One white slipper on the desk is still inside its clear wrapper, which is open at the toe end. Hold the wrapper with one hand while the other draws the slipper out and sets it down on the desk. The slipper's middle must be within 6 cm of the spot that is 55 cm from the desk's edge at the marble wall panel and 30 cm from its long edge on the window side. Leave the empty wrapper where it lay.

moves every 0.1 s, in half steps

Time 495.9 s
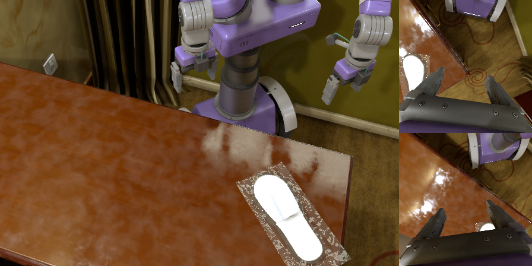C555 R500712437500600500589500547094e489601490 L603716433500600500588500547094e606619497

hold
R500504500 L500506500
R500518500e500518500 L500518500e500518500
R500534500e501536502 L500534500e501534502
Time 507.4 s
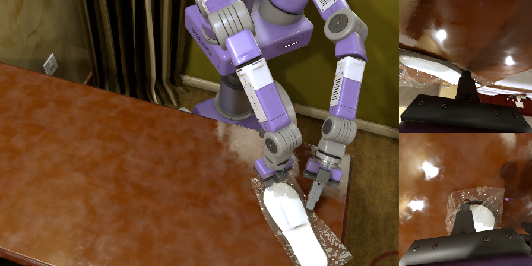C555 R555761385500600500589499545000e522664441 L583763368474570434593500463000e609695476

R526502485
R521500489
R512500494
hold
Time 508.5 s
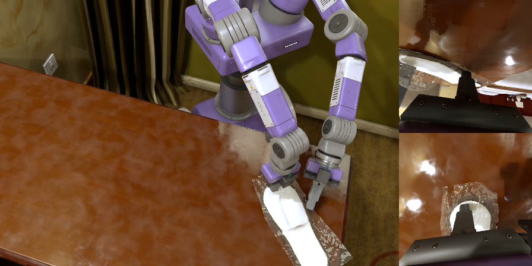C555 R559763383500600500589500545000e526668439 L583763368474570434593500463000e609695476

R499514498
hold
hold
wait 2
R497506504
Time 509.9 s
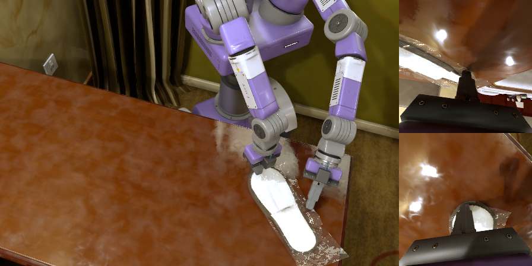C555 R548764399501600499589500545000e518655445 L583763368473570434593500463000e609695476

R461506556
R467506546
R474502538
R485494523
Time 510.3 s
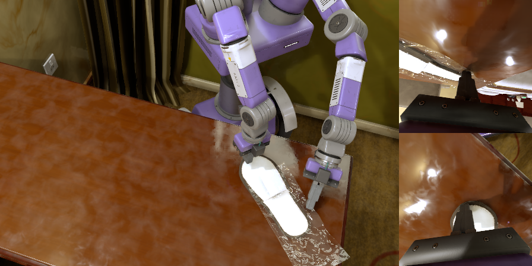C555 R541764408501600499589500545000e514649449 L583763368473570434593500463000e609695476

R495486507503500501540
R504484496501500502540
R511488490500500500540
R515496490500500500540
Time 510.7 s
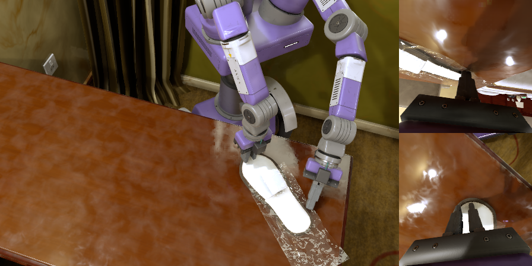C555 R542761407500600500589500545017e514648450 L583763368473570434593500463000e609695476

R513500491500500500537
R508500494
hold
hold
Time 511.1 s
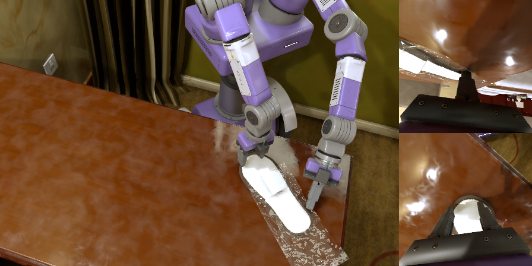C555 R544761406500600500589500545054e515648449 L583763368473570434593500463000e609695476

hold
hold
hold
R514504493501494502500
R527506486503490501500
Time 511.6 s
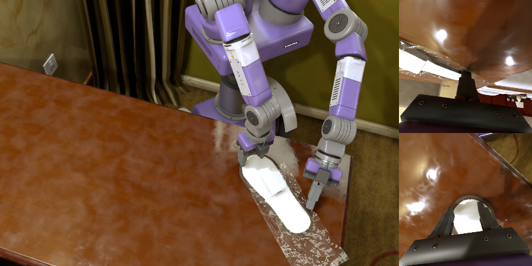C555 R545761406500600500589500546054e515649449 L583763368473570434593500463000e609695476

R523512488502492499500
R506518495500496500500
R499520498
R500514500
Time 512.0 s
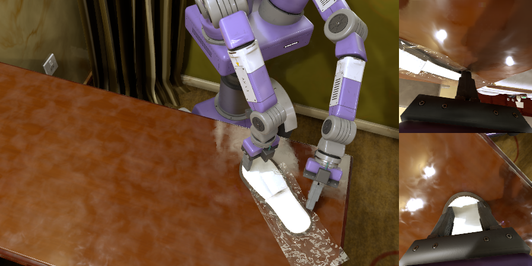C555 R548764404500600501587500550054e517652447 L583763368473570434593500463000e609695476

R500512500500500500490
R500512500500500500490
R500512500500500500490
hold
hold
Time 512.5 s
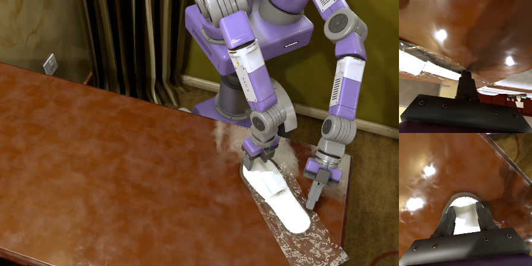C555 R548764404500600500587500550047e517652447 L583763368473570434593500463000e609695476

R498512501503502501490
R498512501503502501490
R498512501500500500490
R498512501500500500490
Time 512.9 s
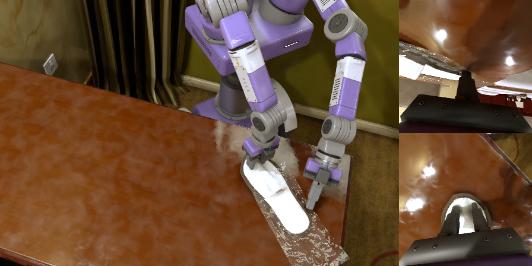C555 R548764404500600500587500550028e517652447 L583763368473570434593500463000e609695476

R496512500501500502490
R496512500501500502490
R496512502501500502490
R496512502502500499490
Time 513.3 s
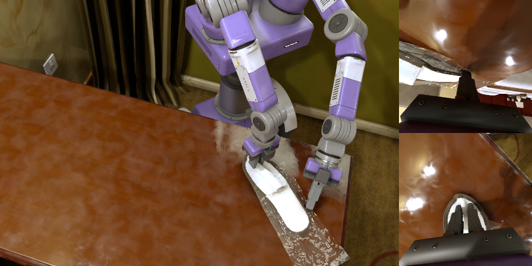C555 R548764404500600500587500550014e518652447 L583763368473570434593500463000e609695476

R496512500502500499493
R496512500501502502493
R496512500501502502495
R496512500501500502495
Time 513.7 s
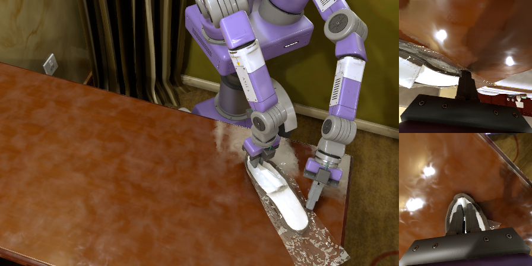C555 R548764404500600500587500550009e517652447 L583763368473570434593500463000e609695476

R496512500500500500495
hold
hold
R496512500501500502500
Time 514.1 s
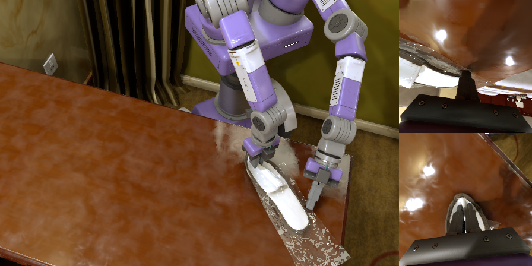C555 R548764404501600500587500550009e517652447 L583763368473570434593500463000e609695476

hold
R496504500
R495494503e490496503
R488488515
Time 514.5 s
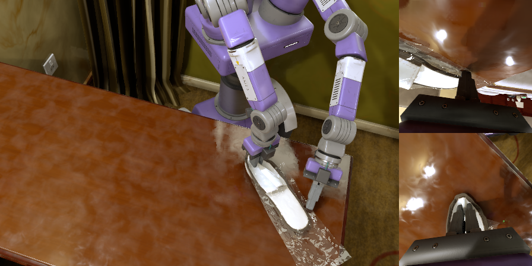C555 R548763405500600500587500550009e517652447 L583763368473570434593500463000e609695476

R480486531
R473490548
R465494558
R451496567501496502500
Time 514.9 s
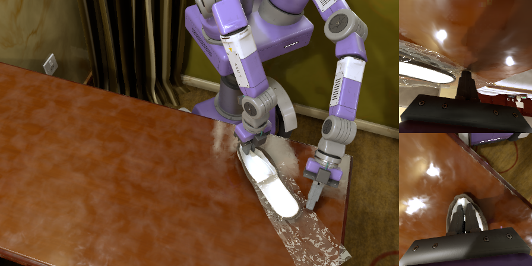C555 R542761413500600500587500550009e513645452 L583763368473570434593500463000e609695476

R439496574501490502500
R427494573502482499500
R415492568502478499500
R406490559500476500500
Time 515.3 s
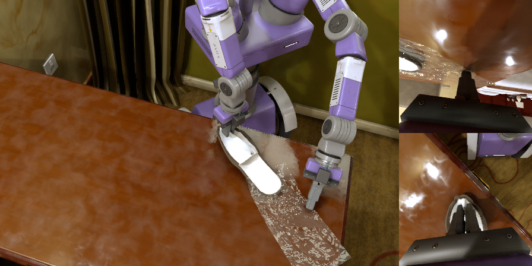C555 R527759429500600500580500560009e504637461 L583763368473570434593500463000e609695476

R405488551501474502500
R401484544501476502500
R398480538500480500500
R397474527500484500500
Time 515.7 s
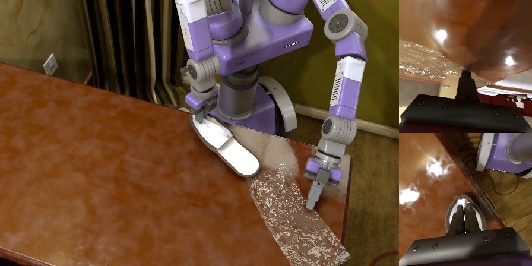C555 R506756439500600500569501573009e492632472 L583763368473570434593500462000e609695476

R396470512501488502500
R396468494
R397466483
R397468474500498500500
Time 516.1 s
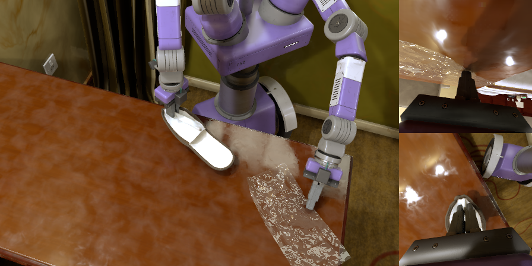C555 R481748438499600500565500576009e485629481 L583763368473570434593500463000e609695476

R397470469
R396476468
R396482468
R396488468
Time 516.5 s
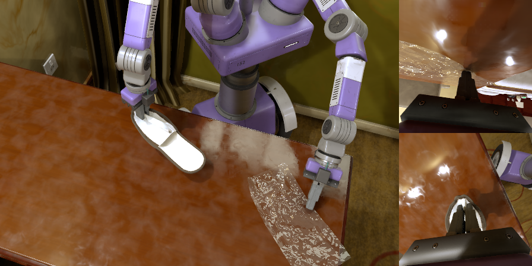C555 R459743431500600500564500576009e481631481 L583763368473570434593500463000e609695476

R396492468501500502500
R393496467
R393500467
R393506467
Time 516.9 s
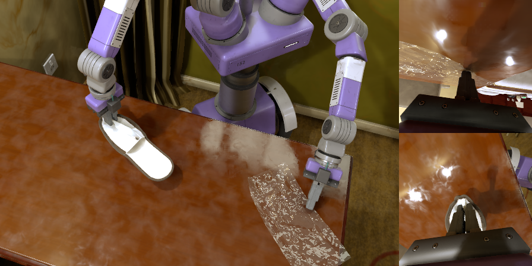C555 R437742424499600501564500576009e474639475 L583763368473570434593500463000e609695476

R396512468
R399520468
R401530468
R411542471
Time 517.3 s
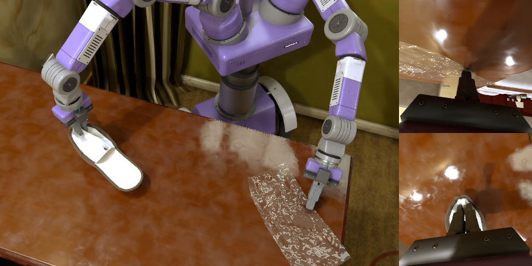C555 R415747418500600501564500576009e464654467 L583763368473570434593500463000e609695476

R427552476
R449556483
R467556488
R485548492
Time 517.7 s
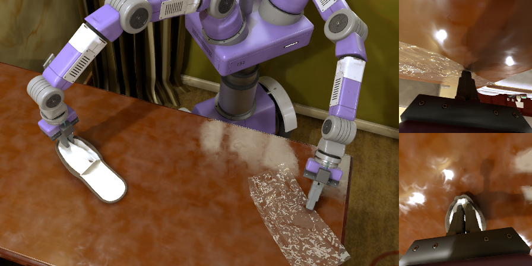C555 R405759415499600500564500576009e457671463 L583763368473570434593500463000e609695476

R496538496
R501522497
hold
hold
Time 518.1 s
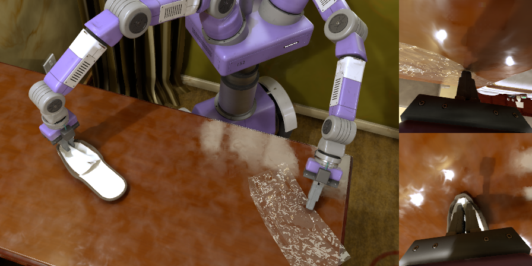C555 R405763415499600500564501576009e456675462 L583763368473570434593500463000e609695476

hold
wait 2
R502504499500500500530
hold
hold
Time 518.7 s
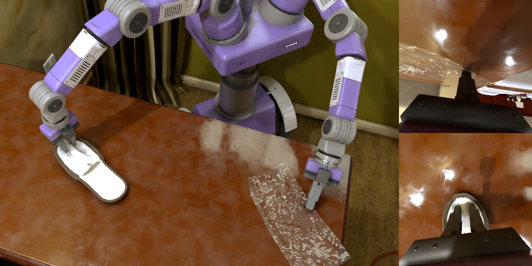C555 R405763415499600500564501576021e456674462 L583763368473570434593500463000e609695476

hold
hold
hold
R499490498 L498496501
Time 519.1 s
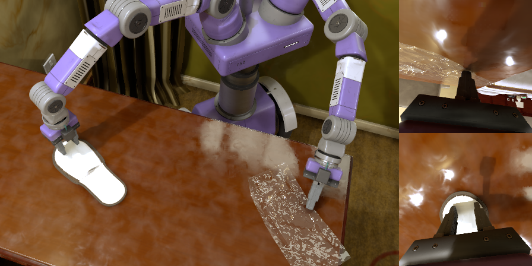C555 R405763415499600500564501576039e456675462 L583763368473570434593500463000e609695476

R500474500 L499478503
R498456501500500500540 L503454505500500500540
R496442504500500500540 L508436516500500500540
R492432506500500500540 L513430529500500500540
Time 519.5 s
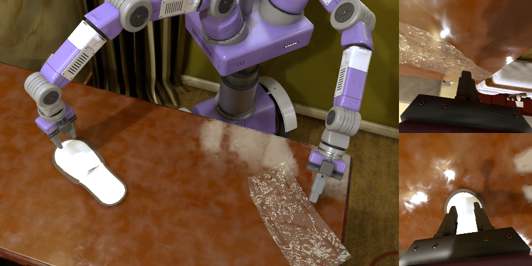C555 R405753415499600500564501576039e457670463 L584753370473571434593500462005e611686477

R488426511500500500540 L515428539500500500540
R485430514502500499540 L517434543500500500540
R484440513500500500537 L515444539502500499540
R488462508500500500500 L512464528502500499540
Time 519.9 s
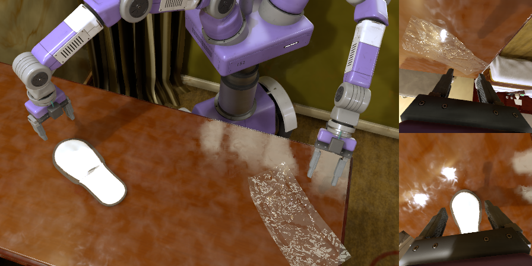C555 R402739418499600500564501576093e457665466 L588740379474571434593499463062e617669483

R496482504 L504484512501500502539
hold
hold
hold
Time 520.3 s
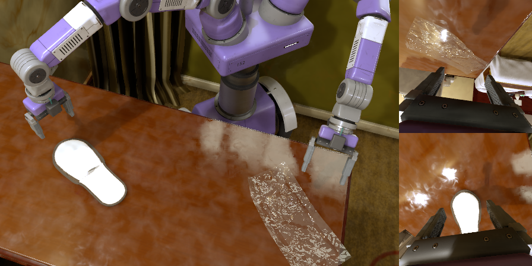C555 R401738418499600500564501576094e457664466 L588739379474571434593500463094e618667485

hold
hold
hold
hold
